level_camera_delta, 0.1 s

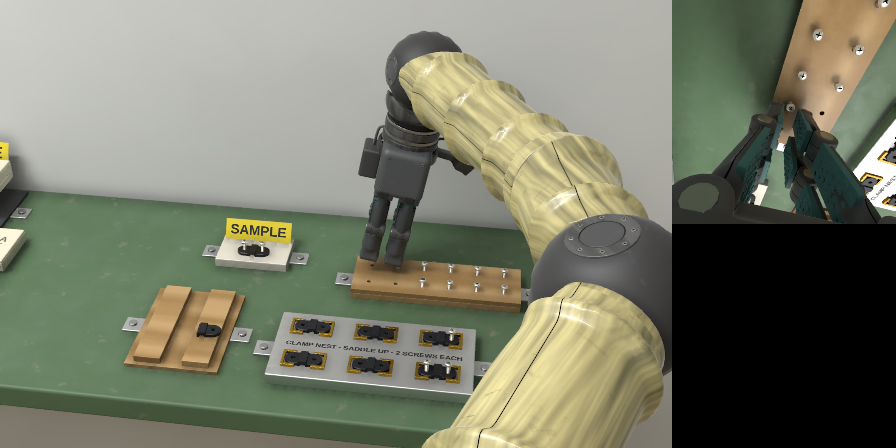R 60 686 1030, -17 99 1, -13 -1 -99, 13. Camera 1533, 0 54 84, 100 0 0

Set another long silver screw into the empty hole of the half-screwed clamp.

R499507500500500500500
